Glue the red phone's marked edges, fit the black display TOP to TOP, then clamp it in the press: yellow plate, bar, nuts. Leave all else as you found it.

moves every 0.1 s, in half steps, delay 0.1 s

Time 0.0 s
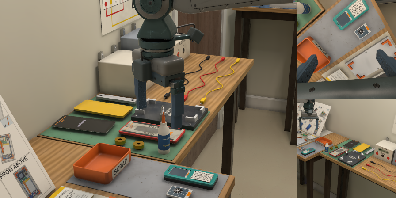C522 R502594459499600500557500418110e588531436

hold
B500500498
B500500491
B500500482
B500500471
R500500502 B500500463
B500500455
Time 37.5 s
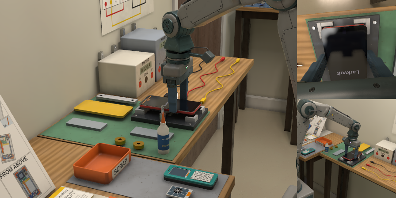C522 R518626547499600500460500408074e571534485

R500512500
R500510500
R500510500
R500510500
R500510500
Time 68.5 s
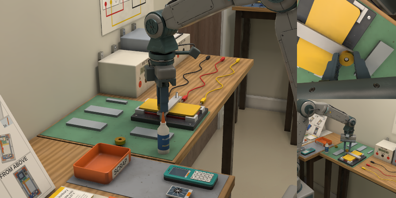C522 R506623537499600501500501400025e568534482

R498500500500620500500
R500500500500620500500
R500500500500620500500
R500500500500618500500
R500500500500618500500
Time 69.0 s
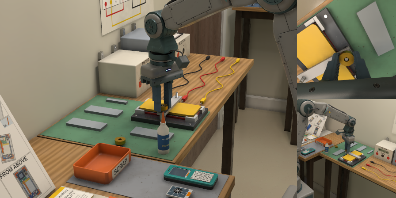C522 R506623537500600500412500452025e566534480

R500500500500620500500
R500500500500620502500
R500500500500620500500
R500500500500620500500e487504487
R500500500500620500500
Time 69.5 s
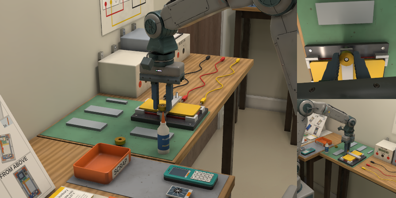C522 R506623537500600500411500545025e564534478

R500500500500620500500
R500500500500620500500
R500500500500620500500
R500500500500620500500
R500500500500612500500
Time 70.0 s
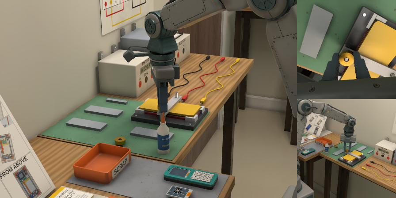C522 R506623537499600500509500600025e561535474

R500500500500572500500
hold
hold
hold
R500500500500452500512
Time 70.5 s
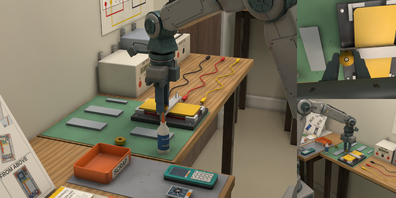C522 R506624537499600500539500592025e560535473

R500500500500404500500
R500500500500382500500
R500500500500382500500
R500498500500380500500
R500498500500380500500
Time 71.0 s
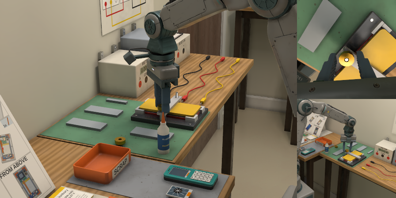C522 R506623537500600500446499584037e563535476

R500500500500380500500
R500502500500380500500
R500500500500382500500
R500500500500382500500
R500500502500380500500
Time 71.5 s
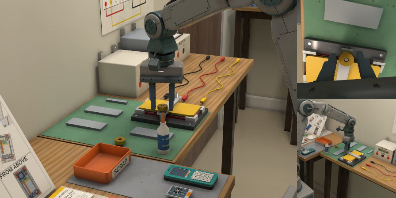C522 R506624537499600501400499494037e565534479

R500500500500380500500
R500498500500380500500
R500498500500380500500
R500500500500380500500
R500500500500382500500
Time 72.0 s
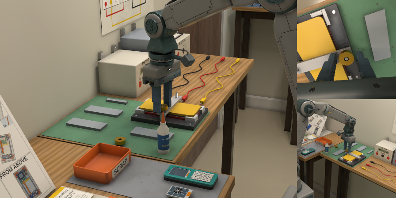C522 R506623537499600500449500414037e567534481

R500500500500382500500
R500500500500380500500
R500500500500380500500
R500500500500380500500
R500500500500380500500
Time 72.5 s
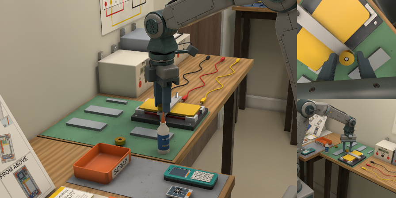C522 R506623537499600500551500414037e569534483

R500500500500380500500
R502500500502380500500
R500500500502382500500
R500500500500382500500
R500500500500388500500
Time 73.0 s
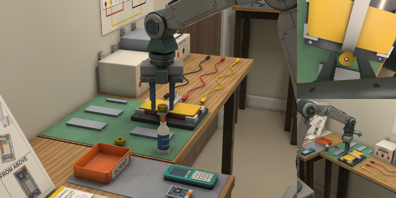C522 R506623537499600500600501504037e571534485

R502500500500428500500e498500500
R500500500500472500500
hold
hold
R502500500500548500480
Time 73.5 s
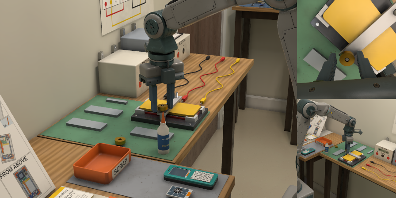C522 R506624537499600500589501545037e571534485

R500500500500596500500
R500500500500618500500
R500500500500618500500
R500500500500620500500
R498500500500620500500
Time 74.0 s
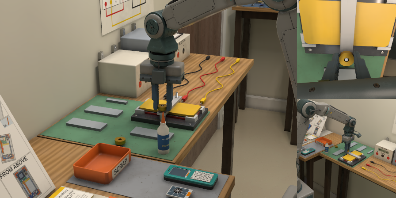C522 R506624537499600500593501462025e570534484

R498500500500620500500
R498500500500620500500
R498500500500620500500
R498500500500620500500
R498500500500620500500
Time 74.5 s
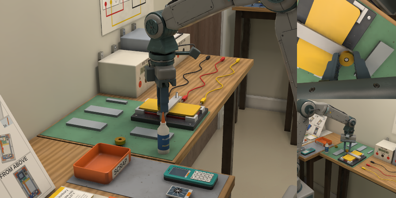C522 R506624537499600500500500400025e568534482

R498500500500620500500
R498500500500620500500
R498500500500618500500
R498500502500618500500
R498500502500620500500
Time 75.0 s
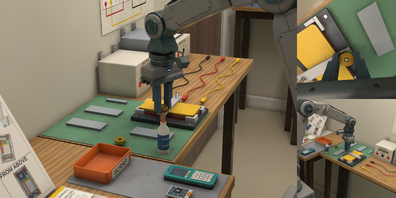C522 R506624537499600500418500443025e567534480

R498500502500620500500
R500500502500620500500
R500500502500620500500e487502487
R500500500500620500500
R500500500500620500500
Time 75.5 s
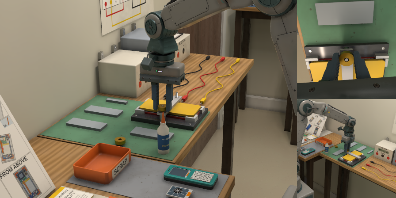C522 R506624537499600500416499555025e564534477

R500500500500620500500
R500500500500620500500
R500500500500620500500
R500500500500620500500
R500500500500612500500
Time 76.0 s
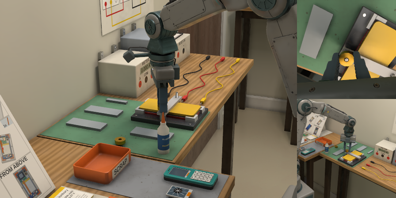C522 R506624537499600501498499600025e561535475

R500500500500572500500
hold
hold
hold
R500500500500452500512
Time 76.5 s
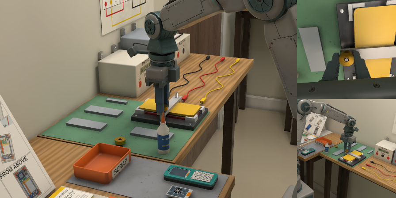C522 R506624537499600501539500592025e560535473

R500500500500404500500
R500500500500382500500
R500500500500382500500
R500498500500380500500
R500498500500380500500
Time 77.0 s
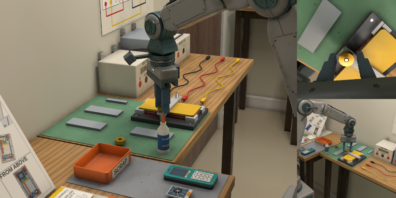C522 R506624537499600500446499584037e563535476

R500500500500380500500
R500500500500380500500
R502500500500380500500
R500500500500382500500
R500500500500382500500
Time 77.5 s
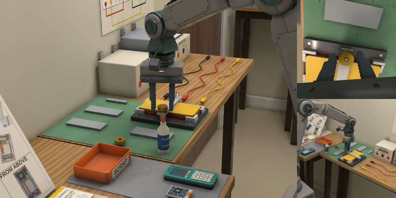C522 R506624537499600500400499504037e565534479

R500500500500380500500
R500500500500380500500
R500500500500380500500
R500500500500380500500
R500498500500380500500
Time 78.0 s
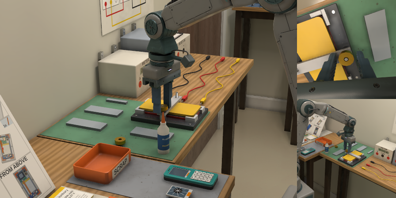C522 R506624537499600500449500414037e567534481

R500500500500380500500
R500500500500382500500
R500500500500382500500
R500500500502380500500
R500500500502380500500
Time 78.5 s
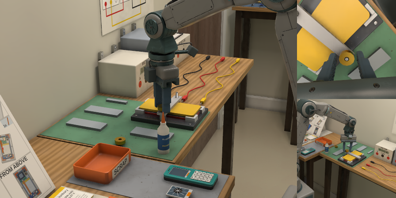C522 R506624537499600500551500414037e569534483

R500500500500380500500
R500500500500380500500
R500500500500380500500
R500500500500380500500e502500500
R500500500500388500500
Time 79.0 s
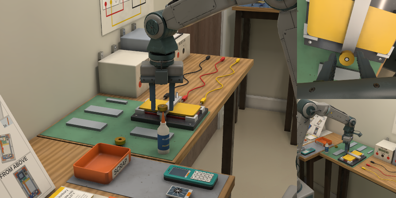C522 R506624537499600500599501515037e570534485

R500500500500428500500
hold
R500500500500496500500
R500500500
R500500500500508500480
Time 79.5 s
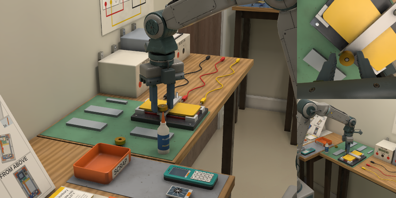C522 R506624537499600500589501546037e571534485

R500500500500548500500
R500500500500592500500
R500500500500614500500
R500500500500620500500
R500500500500620500500
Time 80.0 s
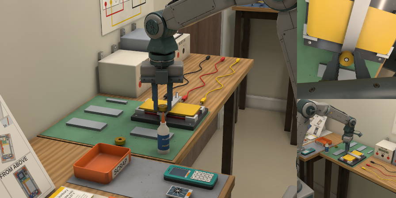C522 R506624537499600500596501472025e570534484

R498500500500620500500
R498500500500620500500
R498500500500620500500
R498500500500620500500
R498500500500620500500
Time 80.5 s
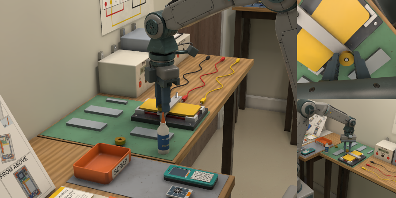C522 R506624537499600500531500405025e568534483

R498500500500618500500
R498500500500618500500
R498500500500620500500
R498500500500620500500
R498500502500620500500
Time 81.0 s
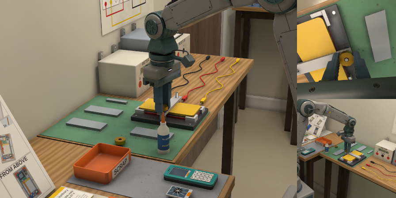C522 R506624537499600500424500435025e567534480

R498500502500620500500
R498500502500620500500
R500500502500620500500
R500500500500620500500e487502487
R500500500500620500500
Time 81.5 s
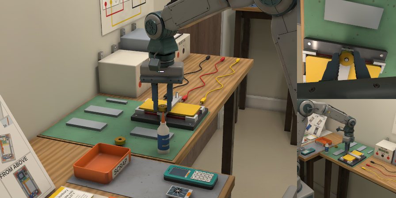C522 R506624537499600500403499525025e565534479

R500500500500620500500
R500500500500620500500
R500500500500620500500
R500500500500620500500
R500500500500618500500
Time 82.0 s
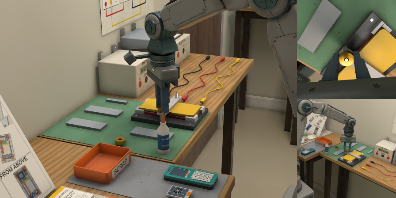C522 R506624537499600500476499597025e562535476

R500500500500610500500
R500500500500572500500
R500500500500530500500
hold
hold
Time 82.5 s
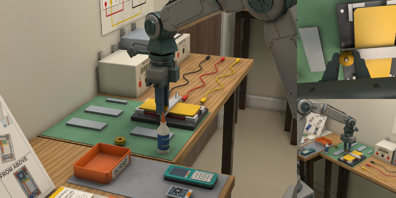C522 R506624537499600501540500592025e560535473

R500500500500498500517
hold
hold
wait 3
R500486500
R500468498
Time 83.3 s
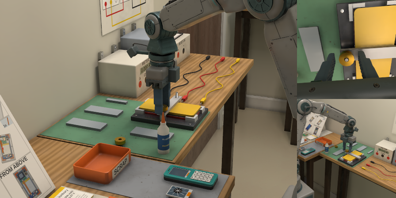C522 R506624537499600501539500592042e560535473

R497446495500492500500
R490436490500480500500
R476454478500456500500
R465486465500432500500
R455512455500412500500
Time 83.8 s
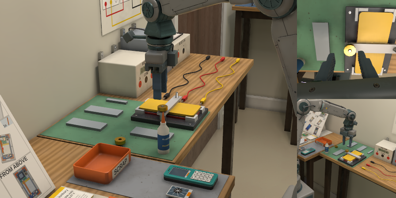C522 R504612535499600501524500597042e564534472

R452524450500402500500
R451530448500398500500
R449532447500398500500
R449532447500398500500
R449530447500398500500
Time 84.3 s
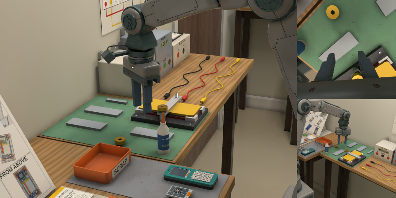C522 R492618522499600501442499581042e560535472

R452528450500402500500
R457526455498410500500
R467520466498432500500
R478514479500456500500
R490504490500480502500
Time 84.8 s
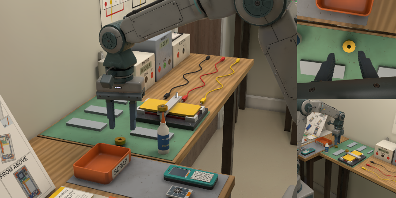C522 R480625510500600500401500514042e554538472

hold
R502500500500500500500
hold
R500500500
hold
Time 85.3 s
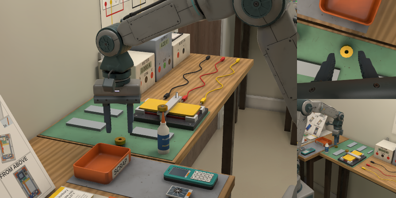C522 R479626508499600500400499504042e554538472

R500504500
R500512500
R500520500
R500526500
R500528500
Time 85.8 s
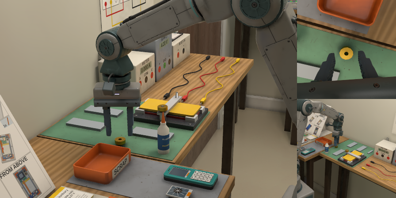C522 R479629508499600500400499504042e553538472

R500526500
R500516500
R500510500
hold
hold
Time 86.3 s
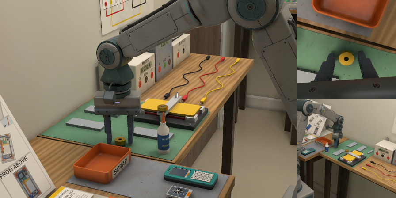C522 R479633508499600500400499505042e551539472

R502500500500500500460
R502500500500500500460
R500500500500500500465
hold
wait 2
R503488503500496500500
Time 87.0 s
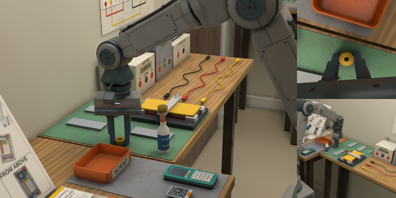C522 R479634508499600500400499505026e551539472

R506476508500486500500
R515464522500462500500
R525460534500438500500
R534464549500416500500
R539470554500402500500
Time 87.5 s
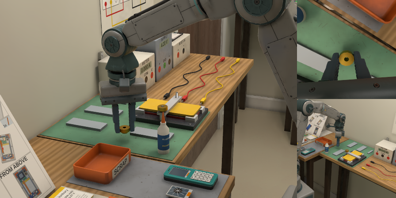C522 R483625515499600500407499464026e557537475

R540474558500394500500
R542472559500394500500
R542472559500394498500
R542474557500394498500
R542474557500394500500
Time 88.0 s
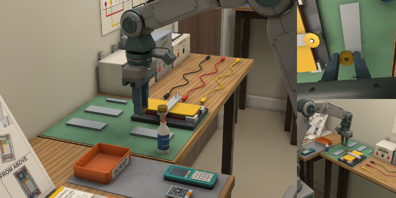C522 R493619529500600500466500406026e562535480

R542472559500394500500
R542472559500392500500
R542474557500392500500
R542472557500394500500
R542472559502394500500e511500515
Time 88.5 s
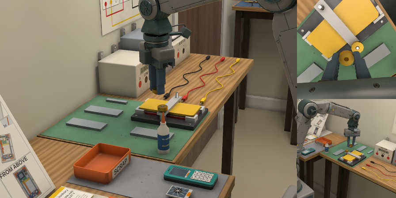C522 R504612544499600500557500418026e568535486

R542474559502392500500
R542476557500394500500
R541484555500400498500
R534498549500412500500
R523530534500436500500
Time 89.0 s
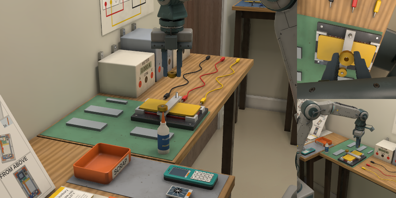C522 R515607559500600500600500496026e571535491

R514556520500462500500
R505560507500484500500
R502544502
R500524500
hold
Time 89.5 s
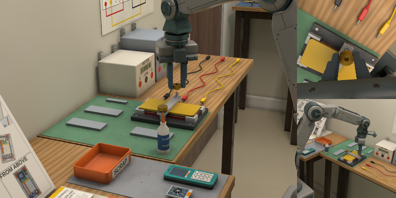C522 R517618563499600500598501520026e570537495

hold
hold
R500500500500498500500
R500502500
R500506500
R500510500
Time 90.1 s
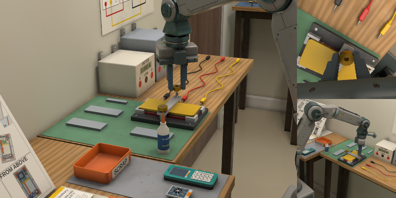C522 R517619563499600500598501521026e570537496

R500512500
R500512500
R500510500
R500510498
R500510498
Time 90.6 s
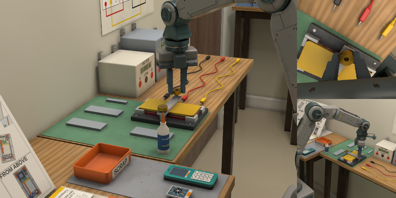C522 R517622563499600500598501521026e570537496

hold
R500500500
hold
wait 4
R498500500500548500500
R498500500500596500500
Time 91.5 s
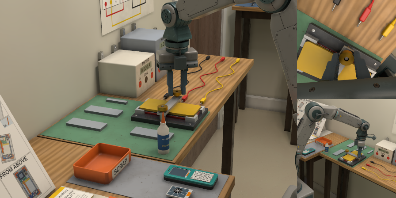C522 R517623563499600500598501519026e570537496

R498500500500618500500
R498500500500620500500
R500500500500620500500
R498500500500620500500
R498500500500620500500
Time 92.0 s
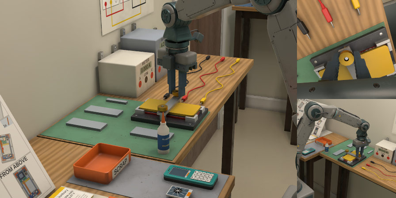C522 R517623563499600500565501424026e567537494

R498500500500620500500
R498500500500618500500
R498500500500618500500
R498500500500620500500
R498500500500620500500
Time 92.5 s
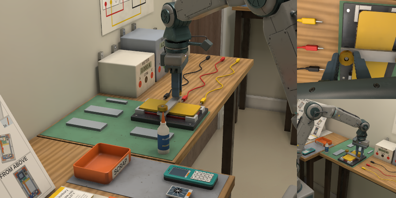C522 R518623563500600500454500411026e563538491

R498500500500620500500e481504485
R498500500500620500500
R498500500500620500500
R498500500500620500500
R498500500500618500500
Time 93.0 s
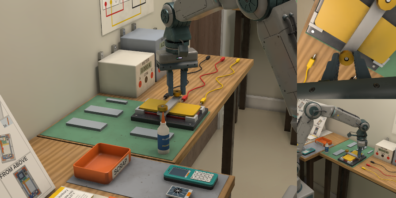C522 R517623563500600500401500487026e559539489

R498500500500618500500
R498500500500620500500
R498500500500620500500
R498500500500620500500e471508483
R498500500500620500500
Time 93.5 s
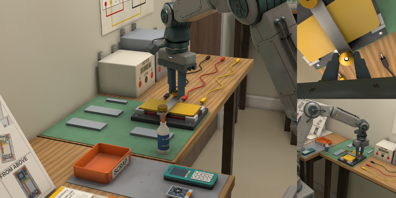C522 R517623563500600500441500581026e554540486

R498500500500620500500
R498500500500620500500
R498500500500620500500
R498500500500612500500
R498500500500572500500
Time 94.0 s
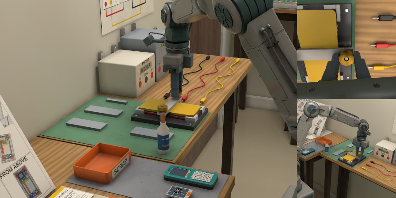C522 R517623563500600500543500590026e547543482

hold
hold
hold
R498500500500452502511
R498500500500404502500
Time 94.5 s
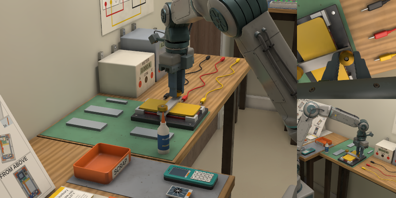C522 R517623563500600500560500580028e544544481

R502500500500380500500
R502500500502380500500
R500500500500380500500
R502498500500380500500e522492511
R500500500500380500500
